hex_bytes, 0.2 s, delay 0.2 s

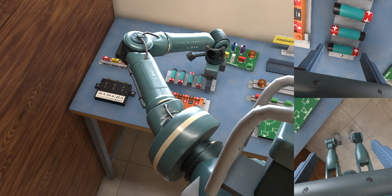R 456 747 323, 0 100 0, 65 0 -76, 110. L 210 939 734, 1 100 0, 29 0 96, 74. Base. Camera 1827, -3 82 57, 100 4 0

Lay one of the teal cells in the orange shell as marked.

80080080080080080000080080080080080080053C800800800
